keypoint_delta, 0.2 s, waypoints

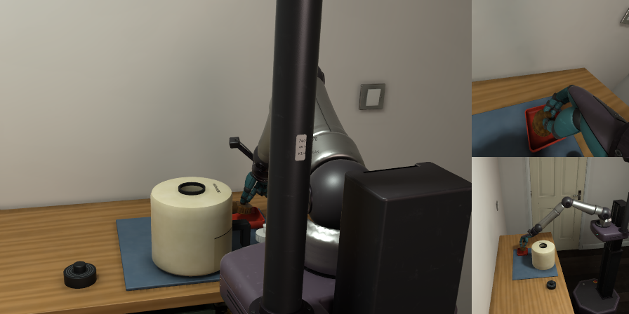R 45 688 1599, -41 89 18, 42 0 91, 8, tips 15 35 124, 24 60 125, 7 55 125, -10 43 56, -22 42 51. Base. Camera 778, 1 33 94, 100 -3 0

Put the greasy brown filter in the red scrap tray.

R501510501502500507496500493t501509497i498494498m499496498r500499500l501499500 B500500500
